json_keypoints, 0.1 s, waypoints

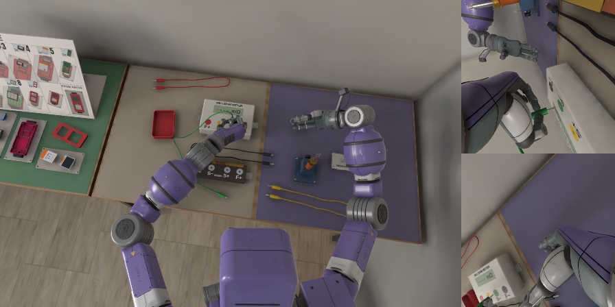R 663 -302 92, 17 95 -27, 36 -32 -87, 96, tips 15 -12 123, 21 106 124, 4 106 125, -13 107 122. L 719 -95 89, 90 -18 -39, 19 98 -1, 1, tips 19 -34 106, 20 -56 108, 6 -46 62, -10 -43 56. Base. Camera 259 19 1068, 32 -8 -94, -21 -98 1
{"right": {"points": [642.3, -415.9, 124.7, 641.4, -283.8, 142.6, 683.7, -320.7, 41.1], "thumb": [14.9, -12.0, 123.1], "index": [21.1, 105.7, 124.2], "middle": [3.9, 106.3, 125.3], "ring": [-12.5, 106.7, 121.6]}, "left": {"points": [610.3, -73.2, 136.4, 720.6, -84.0, 89.0, 716.5, -105.0, 89.2], "thumb": [18.7, -34.5, 106.3], "index": [19.6, -55.9, 108.3], "middle": [6.4, -45.7, 62.2], "ring": [-10.4, -43.0, 55.9]}, "base": [0.0, 0.0, 0.000]}

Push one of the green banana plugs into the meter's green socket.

{"right": {"points": [641.7, -416.0, 125.5, 640.7, -283.9, 143.3, 683.1, -320.8, 41.8]}, "left": {"points": [610.3, -73.3, 137.0, 720.3, -84.4, 89.2, 716.5, -104.3, 89.3], "thumb": [19.5, -42.7, 101.7], "index": [20.5, -48.0, 103.3], "middle": [6.4, -45.2, 62.6], "ring": [-10.1, -42.9, 56.1]}, "base": [0.5, -0.1, 0.000]}
